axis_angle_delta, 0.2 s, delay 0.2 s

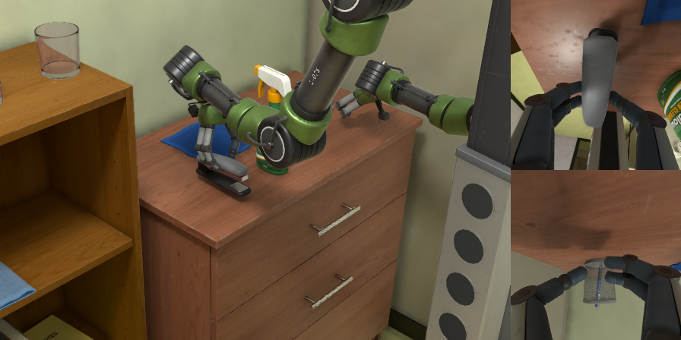R 581 -296 46, 68 -6 -73, 3 100 -5, 21, tips 0 -20 129, 12 19 131, -12 19 131. L 519 175 73, -30 8 -95, 7 -99 -11, 32, tips 0 25 145, 12 -24 146, -12 -25 146. Camera -761 1136 994, 66 -55 -51, -63 -78 3

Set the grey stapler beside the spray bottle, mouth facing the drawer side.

right position: 0.1 0.0 0.0; gripper: 2.1; thumb: 0.0 0.1 0.0; index: 0.0 0.0 0.0; middle: 0.0 0.0 0.0
left position: -2.6 0.2 -1.6; rotation: -0.15 0.25 0.96 2.6; gripper: 1.7; thumb: 0.0 -2.0 -0.6; index: 0.0 1.7 -0.6; middle: 0.0 1.7 -0.6
